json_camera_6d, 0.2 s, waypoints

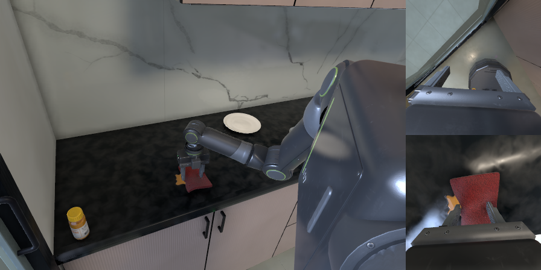R -42 157 951, -7 80 60, 95 -12 27, 61. L -223 537 529, -8 82 57, 34 -52 78, 110. Camera 1512, 8 -82 -57
{"right": {"position": [-0.042, 0.157, 0.951], "rotation": [-0.292, -0.590, 0.752, 0.954, -0.122, 0.275], "gripper": 0.061}, "left": {"position": [-0.223, 0.537, 0.529], "rotation": [-0.937, -0.256, 0.239, 0.341, -0.517, 0.785], "gripper": 0.110}}

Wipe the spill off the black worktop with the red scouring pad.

{"right": {"position": [-0.072, 0.160, 0.947], "rotation": [-0.233, -0.591, 0.772, 0.969, -0.074, 0.237], "gripper": 0.061}, "left": {"position": [-0.223, 0.537, 0.529], "rotation": [-0.937, -0.256, 0.239, 0.341, -0.518, 0.784], "gripper": 0.110}}
